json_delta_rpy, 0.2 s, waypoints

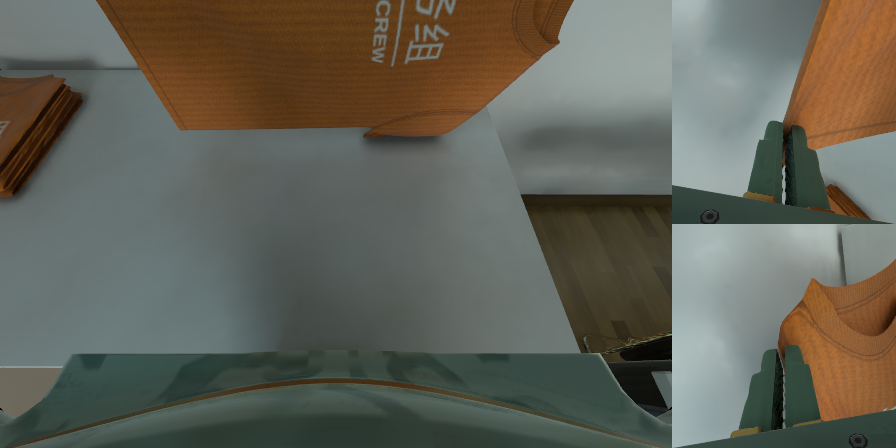R 602 -311 438, 82 0 -57, -57 -1 -82, 4. L 608 313 438, 81 1 -58, -58 0 -82, 5. Base. Head 0 63. Camera 173 0 472, 45 0 -89, 0 -100 0

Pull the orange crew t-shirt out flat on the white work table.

{"right": {"position": {"x": -19.0, "y": -0.1, "z": -16.3}, "rotation": {"roll": 0.0, "pitch": 1.2, "yaw": -0.1}, "grip": 0.06}, "left": {"position": {"x": -18.9, "y": 0.2, "z": -17.1}, "rotation": {"roll": 0.0, "pitch": 1.5, "yaw": 0.0}, "grip": 0.06}}
